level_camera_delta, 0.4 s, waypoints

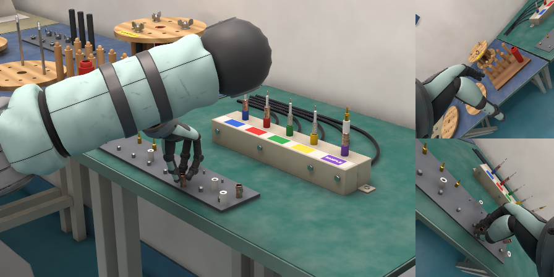R -54 512 1093, 0 100 0, 75 0 66, 5, tips 13 27 105, 21 44 106, 5 46 106. L -519 254 1428, 0 100 0, -75 0 -66, 81, tips 13 10 103, 18 -89 104, 3 -90 105. Base. Camera 544, -1 38 93, 100 2 0

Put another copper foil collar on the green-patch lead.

R500495500500500500495t501509498i499498498m500498498 L500500500500500500500 B500500500
